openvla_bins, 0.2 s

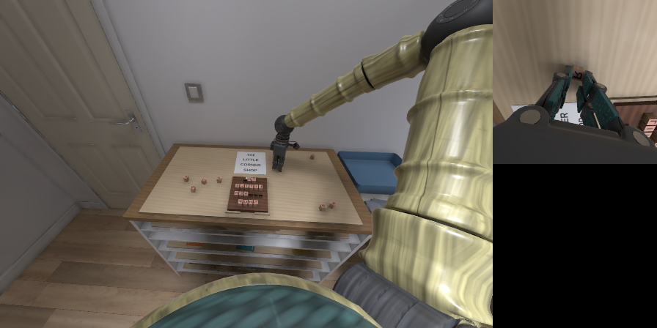R 166 6 864, 0 76 65, -39 60 -70, 19. Head -22 41. Camera 619, 0 -75 -66

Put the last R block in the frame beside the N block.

127 117 117 128 132 132 0 128 128
